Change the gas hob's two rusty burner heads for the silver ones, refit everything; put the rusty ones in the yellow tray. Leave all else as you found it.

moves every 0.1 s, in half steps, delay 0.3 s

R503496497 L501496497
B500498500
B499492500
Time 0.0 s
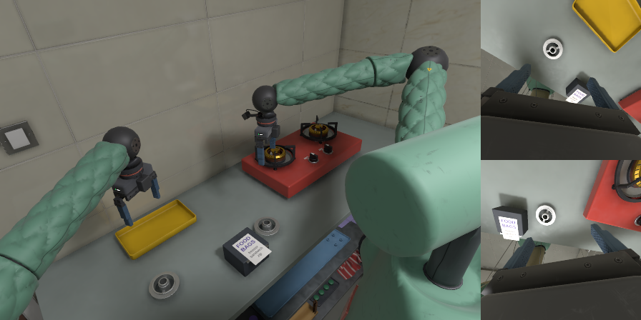C533 R515643479500600500541500591110e640570478 L421638409500600500541500591110e402599284

R502498499 B499484500
L504498500 B499476501
B498469501
B497462500
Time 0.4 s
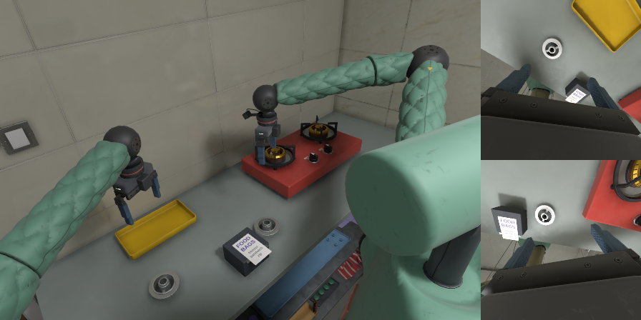C533 R516643480500600500541500591110e641570479 L422638410500600500541500591110e402599286

B497458500
B498456500
B498455500
B497454501
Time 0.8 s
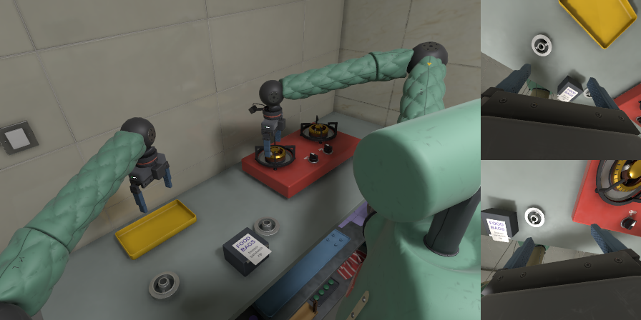C533 R522643494500600500541500591110e647570491 L429638423500600500541500591110e408599298

B497455501
B498460500
B498463500
B498470500
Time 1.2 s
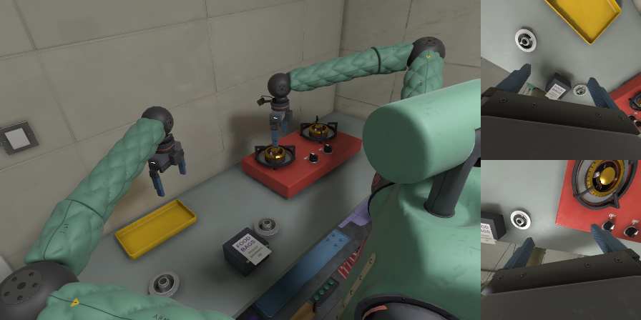C533 R531643511500600500540500591110e656570509 L437638440500600500540500592110e417599314

B498477500
B499484500
hold
hold
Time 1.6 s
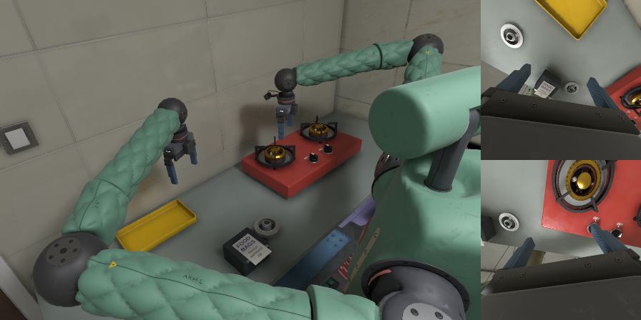C533 R537643523500600500541500591110e662570523 L444638452500600499540501592110e424599327

hold
hold
hold
L504498500
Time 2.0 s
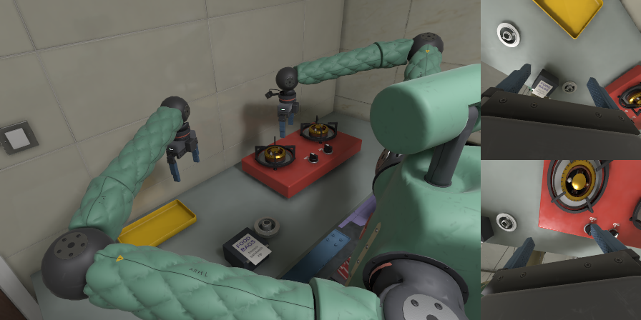C533 R539643526500600500541500591110e664570526 L445638455500600500540500592110e426599331

hold
R501496497
R502496499
R505498502e493520511
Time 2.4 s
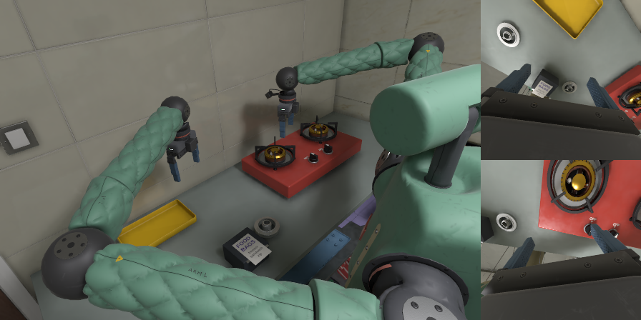C533 R539643527500600500541500591110e665570526 L445638456500600500540500592110e426599331

R507500508e498524511 L501496497
R507500512501500502500e498524511
R507500514499500503500e500524511
R509502514e500530513
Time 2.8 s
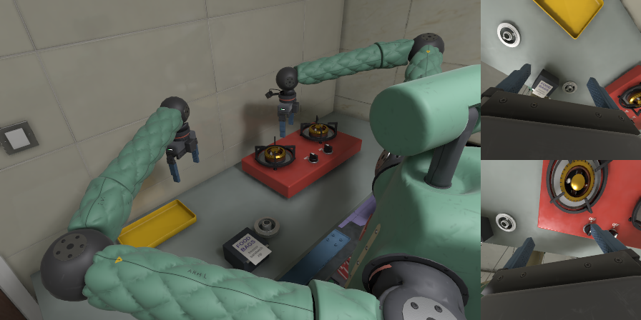C533 R539643527500600500540500591110e665571526 L445638455500600500540500592110e426599331

R508502516501500502500e500534513
R510504520501500502500e500536513
R510504522e501538515
R508506522501498502500e499540515
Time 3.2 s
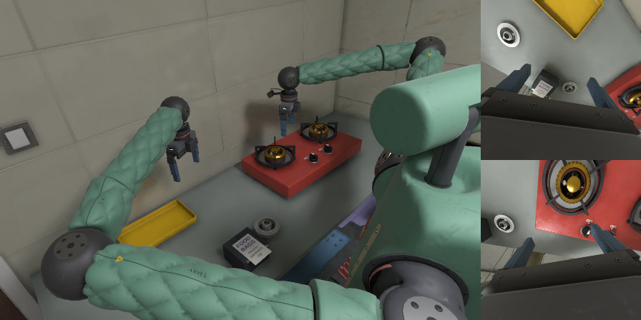C533 R541644531499600499540502591110e667574526 L445638455500600500540500592110e426599331

R508508522499498503500e499544515
R511510524e501548515
R510510526501498502500e499548515
R507512525501498502500e497548516
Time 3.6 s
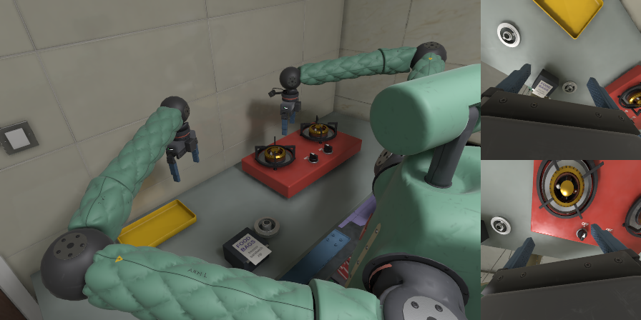C533 R542646537497600499540502592110e670579527 L445638455500600500540500592110e426599331

R507514525499498503500e497552516
R505516526499498503500e496554517
R503516526500496500500e490550519
R503518525500496500500e485548518
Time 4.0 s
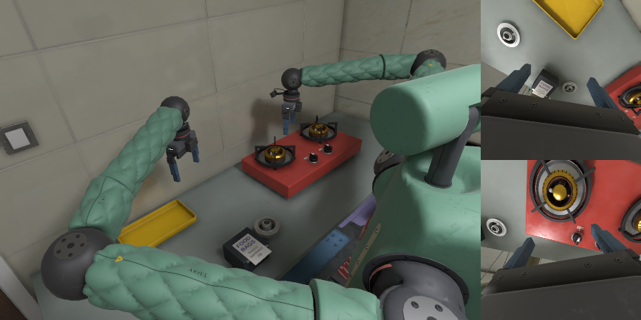C533 R544650543495600498539504592110e672586528 L445638455500600500540500592110e426599331

R500518523498496501500e487550518
R498518522501494502500e485554518
R498516522501494502500e483548517
R495516521500494500500e481544518
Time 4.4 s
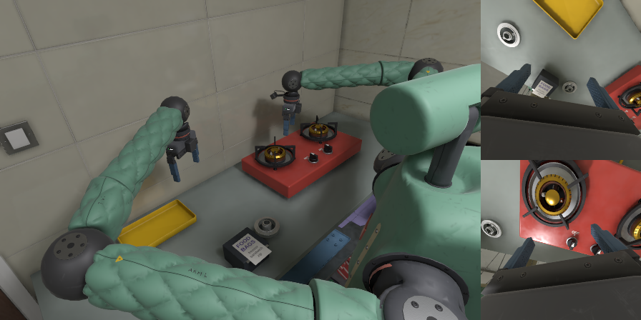C533 R544654549495600496536505593110e672594529 L445638455500600500540500592110e426599331

R494518519500494500500e473540519
R492518518500492500500e475538518
R489518517502492499500e473540519
R489514517502494499500e468534518
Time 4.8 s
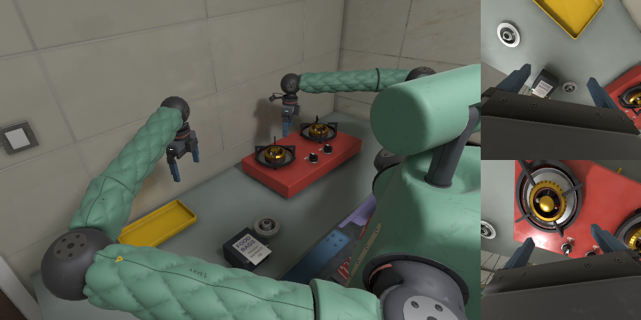C533 R543659554494600496532506595110e671602532 L445638455500600500540500592110e426599331

R487514518502494499500e467530519
R487512516502492499500e468528518
R486510514502492499500e468528518
R486510514501492497500e468526518
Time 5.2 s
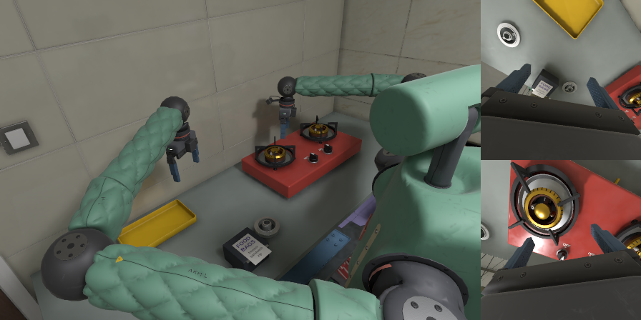C533 R541663559495600496527506596110e668609534 L445638455500600500540500592110e426599331

R486508514501492497500e467524519
R487506511502494499500e468516516
R486506509504494499500e470514516
R486504509504494499500e469512514
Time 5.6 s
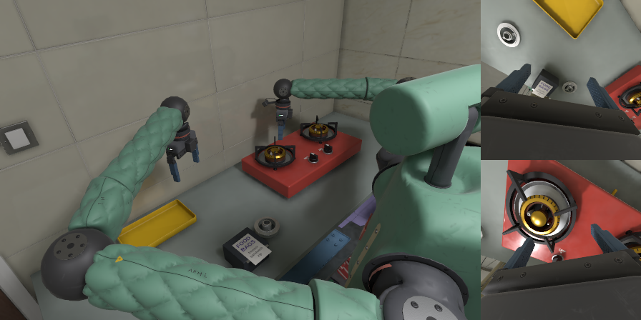C533 R538666562496600496521505598110e664613536 L445638455500600500540500592110e426599331

R488502509502494499500e470512516
R488502509501494497500e469512514
R488500509503494497500e469510514
R489498506504494499500e472508510
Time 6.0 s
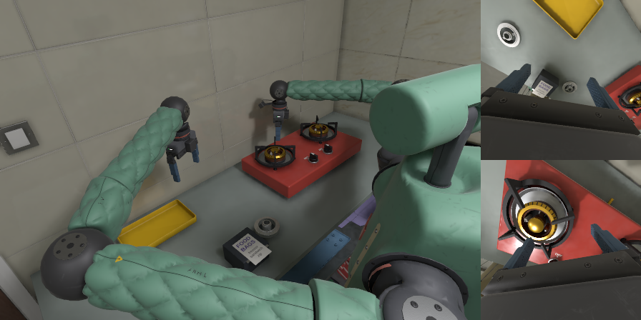C533 R534668565498600498516503599110e660616538 L445638455500600500540500592110e426599331

R493498505502496499500
R495498504502496499500
R494496502
R494496502502498499500
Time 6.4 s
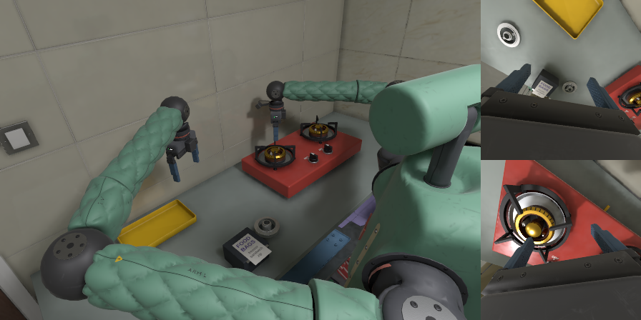C533 R531669568499600499512501599110e656617540 L445638455500600500540500592110e426599331

hold
hold
R501496497
hold
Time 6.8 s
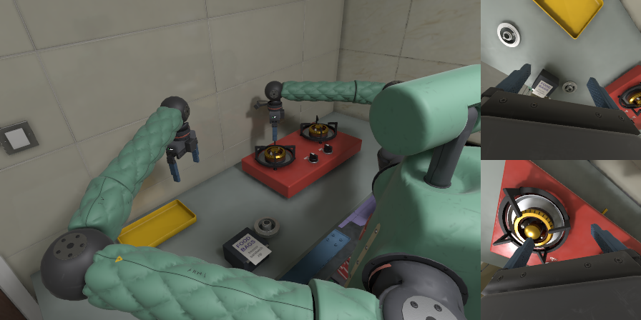C533 R530669569500600500510500600110e654617540 L445638455500600500540500592110e426599331

hold
hold
hold
R501494497
R502492495
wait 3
R502504499500498500460 L508498469
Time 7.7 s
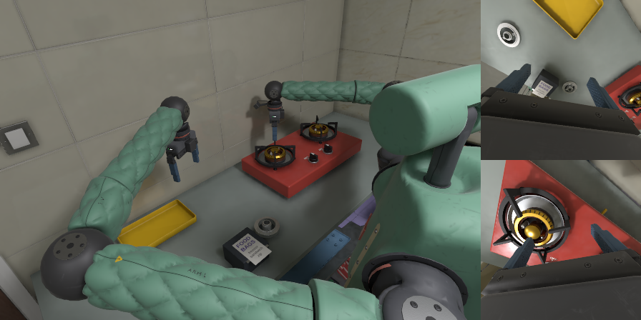C533 R530669569500600500510500600110e654617540 L445638455500600500540500592110e426599331

R503508501499498498460 L518498440
R501504497500500500460 L524496416
R500498496500500500468 L528496404
L531496399e492502426
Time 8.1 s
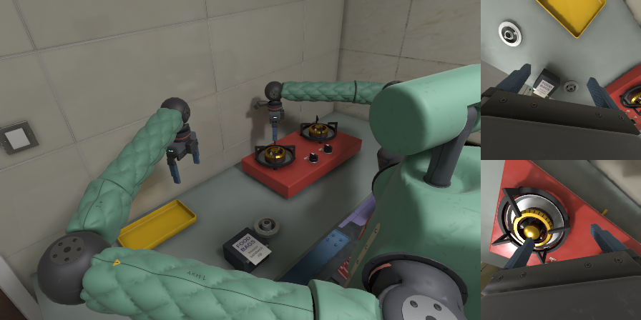C533 R530670569500600500509500600109e654617540 L446638451500600500540500592110e426599329

L532498398
L531498401
L531498399
L531498399
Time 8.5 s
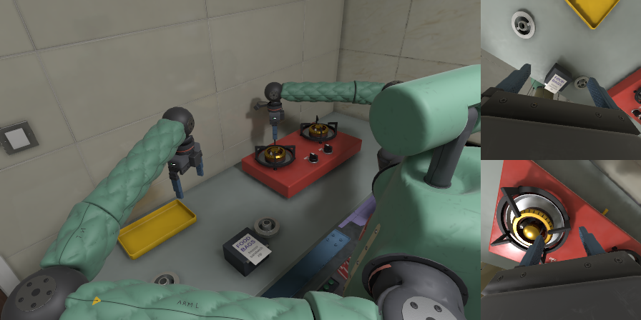C533 R530670569500600500509500600068e654618540 L451638434500600500540500592110e423599312

L531496399
L531496399
L529498400
L531498399e515502413
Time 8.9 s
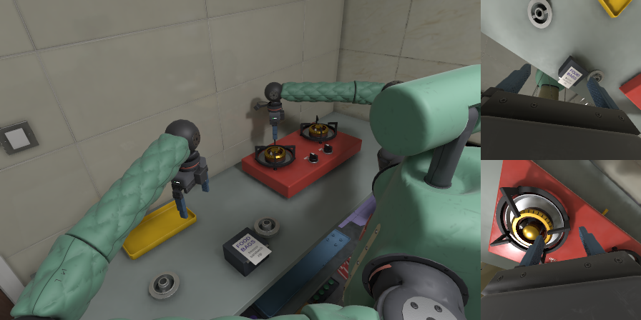C533 R530671569500600499509501600068e654618540 L459638410500600500540500592110e423600293

L531498399
L529496406
L527498411
L523498425
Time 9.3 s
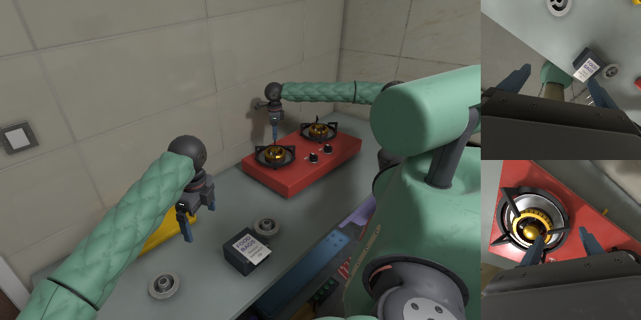C533 R530671569500600499509500600068e654618541 L464638392500600500540500592110e426601273

L518498440
L512496459
L508498471
L505498485
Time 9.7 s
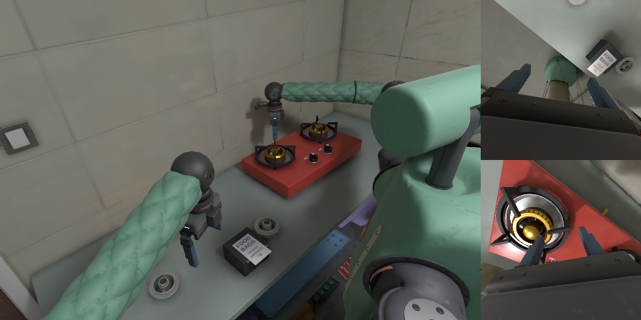C533 R530670569500600500509500600068e654618541 L470638372500600500540500592110e432602255

hold
hold
hold
hold
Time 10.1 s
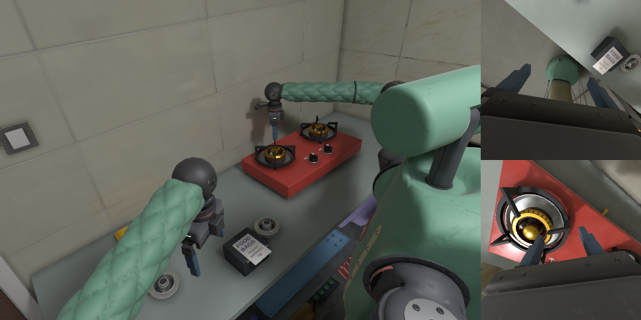C533 R530671569500600499509500600068e654618541 L472638367500600500540500592110e434603249

hold
L500496496
L502496495
L502496495
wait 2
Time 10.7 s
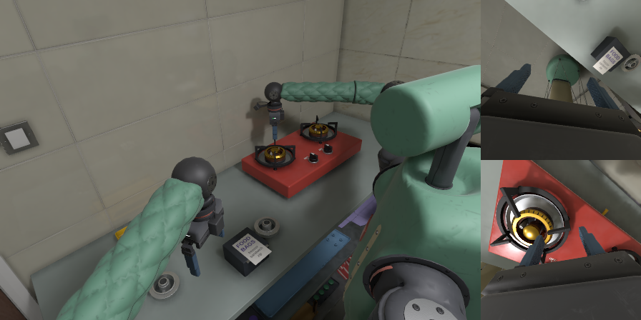C533 R530671569500600500509500600068e654618541 L472638367500600500540500592110e434603249

hold
R500520494
R499542492503502501500
R501546491
R500534496
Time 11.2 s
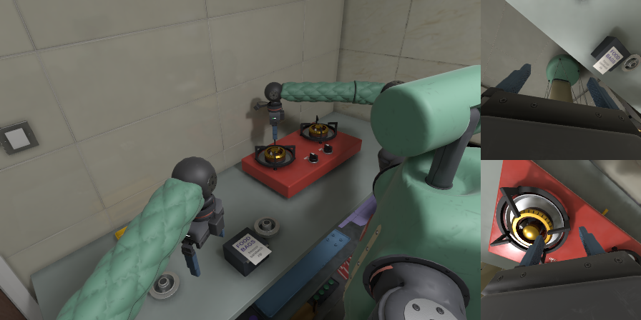C533 R530671569500600500509500600068e654618541 L472638367500600500540500592110e434603248

R501518497
hold
hold
R501496497500500500460
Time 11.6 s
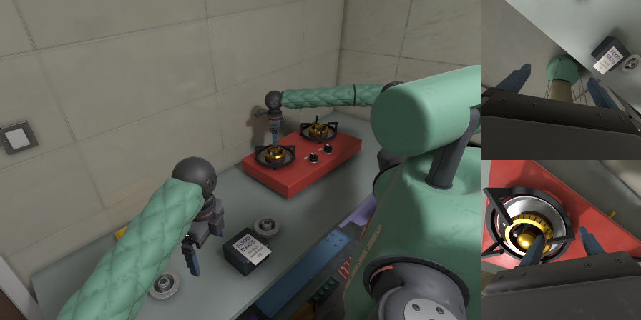C533 R530680568500600500510500600068e654618541 L472638367500600500540500592110e434603248

R501496497500500500460
R501496497500500500460
R501496497500500500460
R501490497500500500490
R501468497500500500490
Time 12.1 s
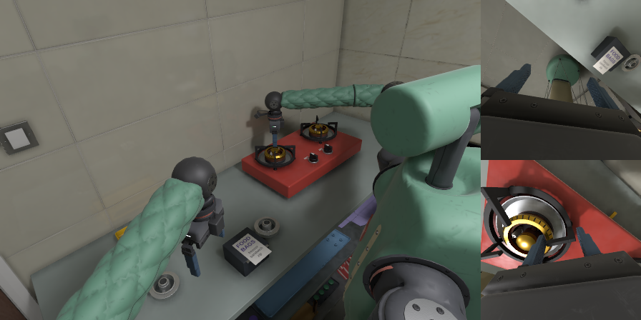C533 R530681568500600500510500600050e654618541 L472638367500600500540500592110e434603248

R499440496500500500490
R492412490
R482398479
R455418459
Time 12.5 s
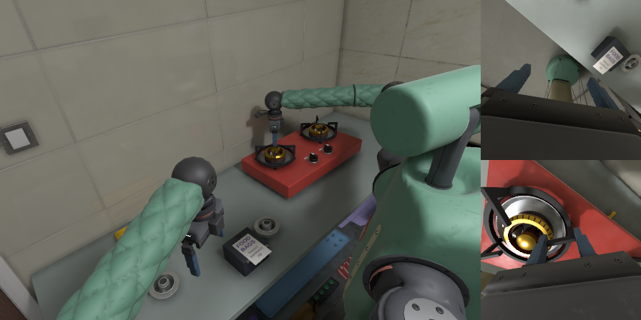C533 R530679568500600501510499600050e654618540 L472638367500600500540500592110e434603248

R430454439
R418482430
R415494427
R418508428e410516521
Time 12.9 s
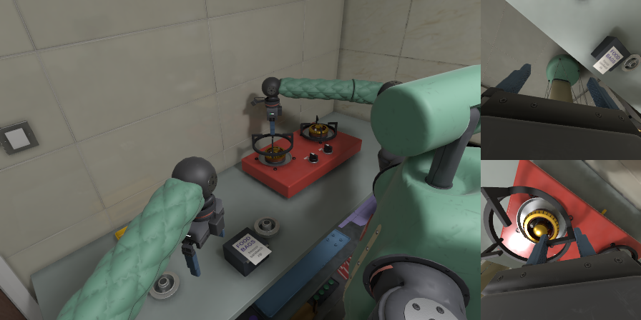C533 R525662564500600502510498599050e649618542 L472638367500600500540500592110e434603248

R423520431
R425530432
R431542436
R435554441
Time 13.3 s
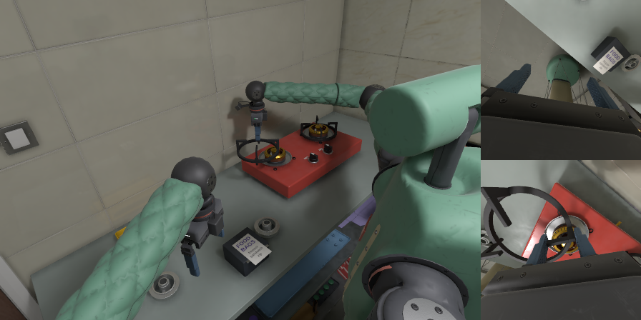C533 R507662549501600502510498599050e633622546 L472638367500600500540500592110e434603249

R445564450
R459578460
R476584475e463530499
R488586485e476528498
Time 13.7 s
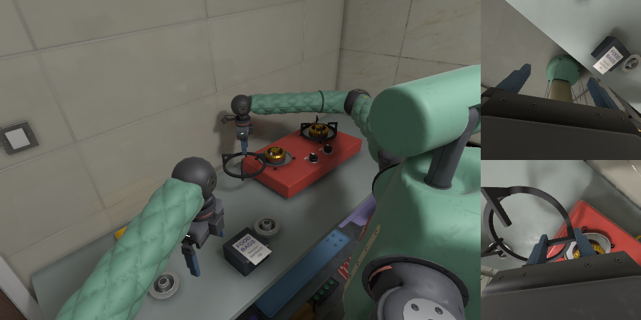C533 R493670538500600502510498599050e617627548 L472638367500600500540500592110e434602249

R500574494e482520498
R503554497
R502532499
R503516497
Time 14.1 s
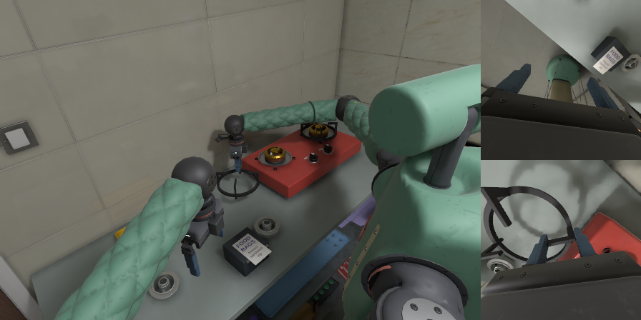C533 R485691530500600502510498599050e610633548 L472638367500600500540500592110e434602249

R501510497496500501518
R501502497
hold
hold
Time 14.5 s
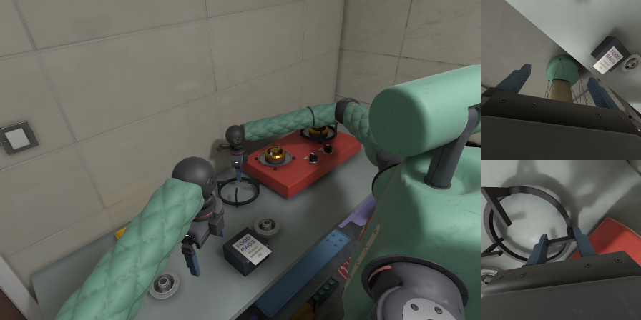C533 R485702530500600502510498599050e610635548 L472638367500600500540500592110e434602249

hold
hold
hold
hold
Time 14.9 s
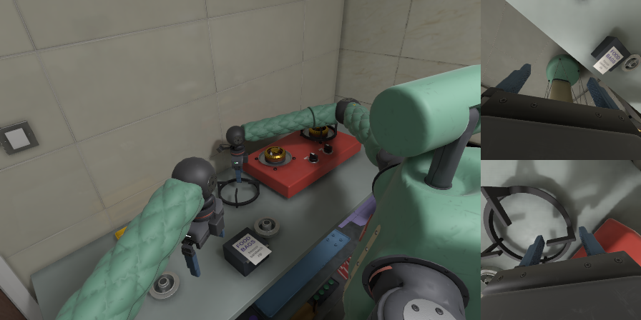C533 R485702530500600500510500600068e610636548 L472638367500600500540500592110e434602249

R501468497
R503440497500500500540
R511418502500500500540
R527410509502500499539
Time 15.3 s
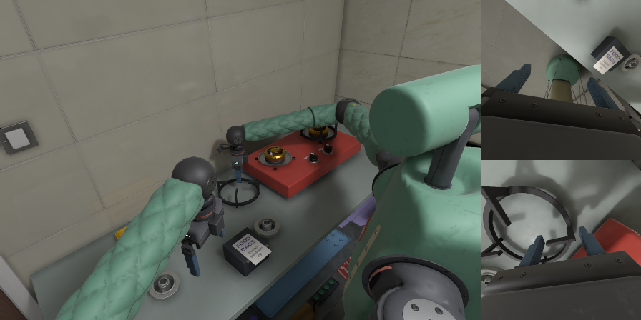C533 R485702530500600500510500599068e610636548 L472638367500600500540500592110e434602249

R550416520
R569430530500500500500
R584444535
R587454538
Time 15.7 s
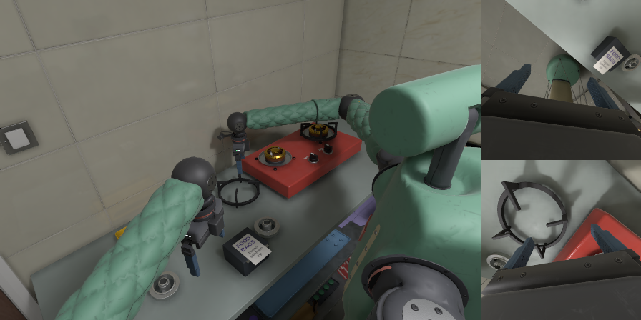C533 R489685532500600501510499599110e613631548 L472638367500600500540500592110e434602249

R592464540
R592476540
R584486535
R573490530
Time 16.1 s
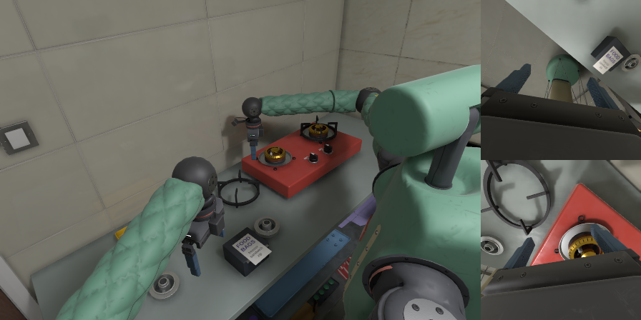C533 R504675539500600501510500599110e631625547 L472638367500600500540500592110e434602249

R558496523
R542504516
R524510508
R511510502
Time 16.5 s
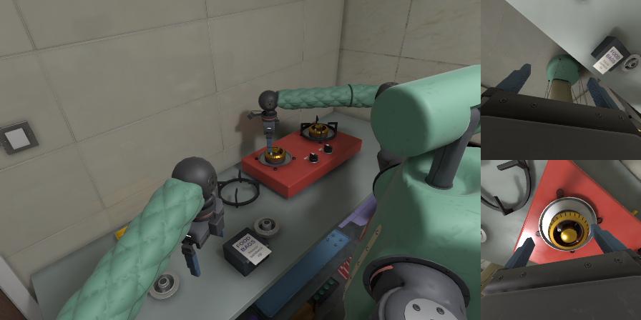C533 R524672548500600501510500599110e649619542 L472638367500600500540500592110e434603248

R504504500
hold
hold
hold
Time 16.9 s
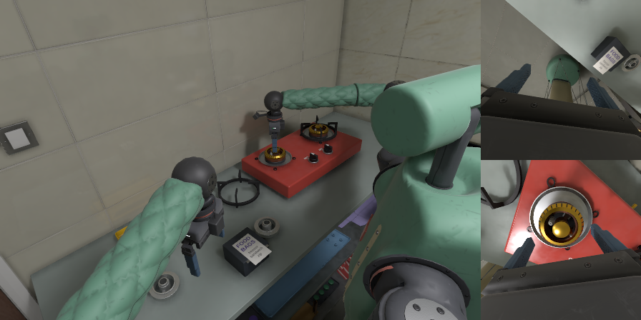C533 R528674550500600500510500599110e654617540 L472638367500600500540500592110e434603248

R501522497
R501546497
R501550497500498500500
R501538497
R501520497500500500500
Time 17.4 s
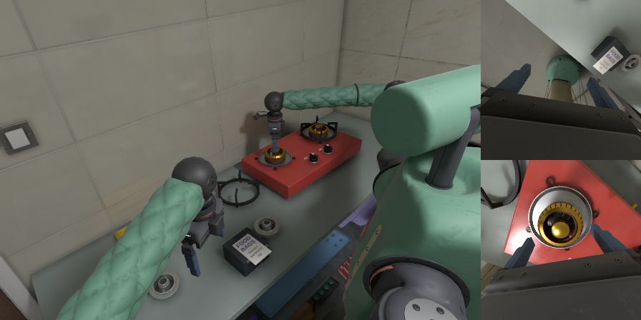C533 R528676551500600500510500599110e655618540 L472638367500600500540500592110e434603249

hold
hold
R501496497500500500460
R501496497500500500460
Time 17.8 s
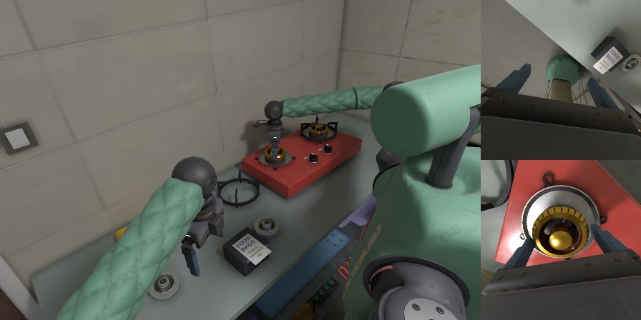C533 R528685551500600500509500600110e654618540 L472638367500600500540500592110e434603249

R501496497500500500460
R501496497500500500490
R501492497500500500490
R501468497500500500490
